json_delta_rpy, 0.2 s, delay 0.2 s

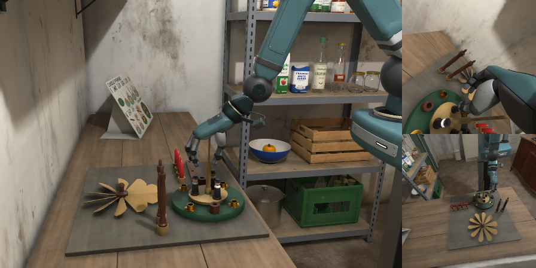R 542 -48 174, 7 -15 -99, 99 8 6, 32, tips 15 24 124, 24 70 126, 7 71 125. Camera 608 848 521, -6 -96 -29, -100 5 2

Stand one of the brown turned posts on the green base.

{"arm": {"position": {"x": 30.9, "y": 25.9, "z": 16.5}, "rotation": {"roll": 2.3, "pitch": 0.7, "yaw": -0.1}}}
